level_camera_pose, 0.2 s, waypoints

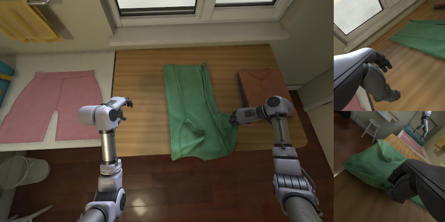R 378 772 223, -5 100 0, -100 -5 -5, 0, tips 15 45 121, 22 59 124, 5 60 125, -12 55 122, -30 56 110. L -203 699 268, 16 99 -5, -26 0 -96, 59, tips 15 -10 124, 24 -84 126, 5 -84 125, -14 -84 122, -36 -84 110. Base. Camera 847, 0 93 36, 100 0 0
R595693306495600500400495495000t500500500i500500500m500500500r500500500l500500500 L449675317516599495474500404059t500500500i500500500m500500500r500500500l500500500 B500500500

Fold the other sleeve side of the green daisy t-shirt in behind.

R590688305492600500400492495000t504524487i499483493m500492497
